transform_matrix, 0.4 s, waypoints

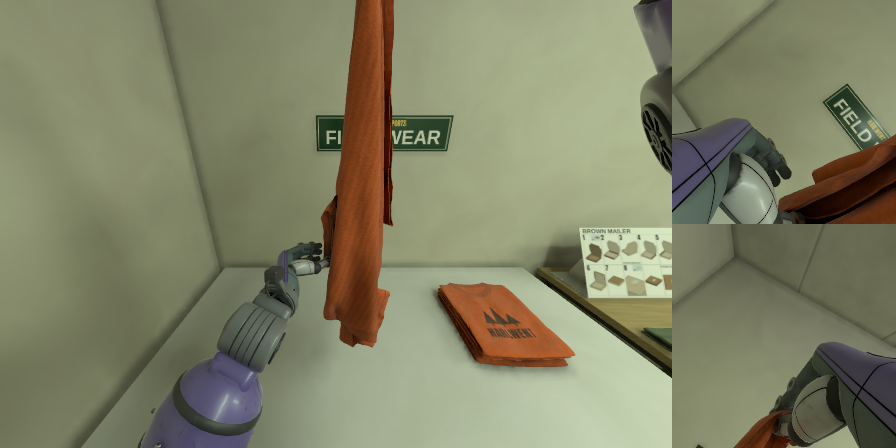R 517 -64 1723, 87 15 -47, 46 8 88, 0, tips 14 39 125, 21 49 125, 5 48 126, -12 47 122. L 529 26 1218, 64 -77 -4, -77 -64 0, 36, tips 15 -21 124, 21 -72 125, 4 -72 125, -13 -73 122. Base. Head 0 23. Camera 103 -1 1466, 92 0 -39, 0 -100 0
right matrix: -0.173 0.463 0.869 0.517 0.985 0.081 0.153 -0.064 0.001 0.882 -0.470 1.723; gripper: 0.000; thumb: 0.014 0.039 0.125; index: 0.021 0.049 0.125; middle: 0.005 0.048 0.126; ring: -0.012 0.047 0.122
left matrix: 0.024 -0.769 0.639 0.529 -0.027 -0.639 -0.769 0.026 0.999 0.001 -0.036 1.218; gripper: 0.036; thumb: 0.015 -0.021 0.124; index: 0.021 -0.072 0.125; middle: 0.004 -0.072 0.125; ring: -0.013 -0.073 0.122
base: 0.000 0.000 0.000
head: -0.002 0.399

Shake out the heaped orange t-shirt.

right matrix: -0.173 0.463 0.869 0.517 0.985 0.081 0.153 -0.064 0.001 0.883 -0.470 1.723; thumb: 0.021 0.080 0.102; index: 0.018 0.024 0.112; middle: 0.005 0.034 0.119
left matrix: 0.023 -0.803 0.595 0.516 -0.028 -0.596 -0.803 0.044 0.999 0.002 -0.037 1.220; gripper: 0.043; thumb: 0.015 -0.017 0.124; index: 0.021 -0.076 0.125; middle: 0.004 -0.076 0.125; ring: -0.013 -0.076 0.122
